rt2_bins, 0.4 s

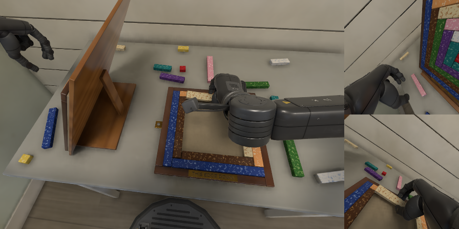R 477 -75 852, 34 9 -94, 94 -5 34, 18, tips 15 31 124, 23 65 125, 6 65 125, -10 42 56, -22 41 51. L 479 406 954, 1 0 -100, -98 17 -1, 34, tips 15 -22 125, 24 -72 126, 6 -72 126, -10 -40 66, -21 -38 59. Base. Head 6 47. Camera 157 10 1240, 54 7 -84, 10 -99 -2

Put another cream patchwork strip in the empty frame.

0 128 125 117 128 128 130 245 128 128 128 128 128 128 128 128 128 128 128 128 128 128 128 128 128 128 128 128 128 163 128 128 128 128 128 128 128 128 128 128 128 128 128 128 128 128 128 128 128 128
